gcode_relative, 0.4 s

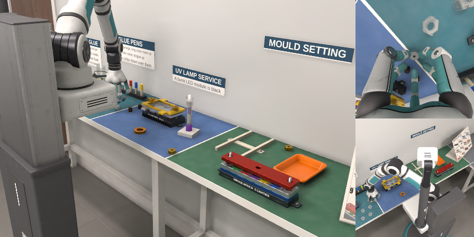R 477 369 59, 0 0 -100, 100 0 0, 40, tips 0 -28 147, 26 -8 146, 16 23 147, -16 23 146, -26 -8 146. Base. Camera -470 -1050 633, 64 67 -37, 72 -69 1

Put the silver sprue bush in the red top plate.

G91 G1 X-0.5 Y-1.6 Z-27.5 A0.0 B0.0 C0.0 S39.7
